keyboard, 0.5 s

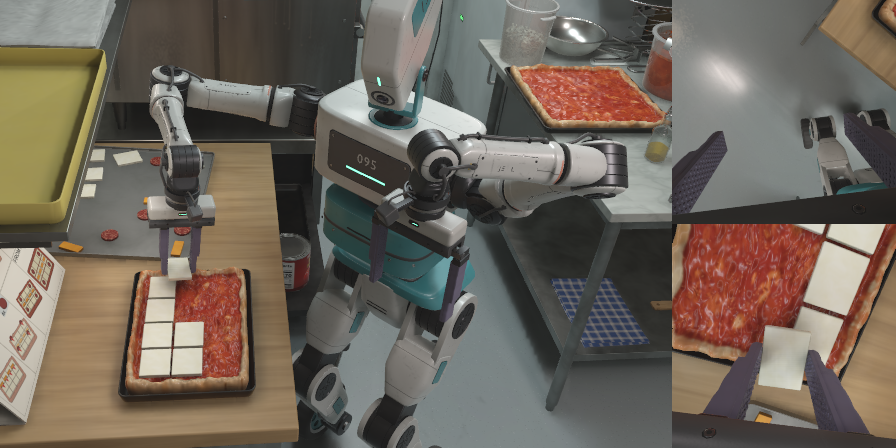R -262 1038 1242, -9 100 -2, -95 -9 -28, 47. L 176 810 933, 0 100 0, -78 0 63, 128. Base. Camera 1114, 4 59 81, 100 -7 0

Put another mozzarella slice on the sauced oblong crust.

R> d33 f10 s81 e8 j1 x1
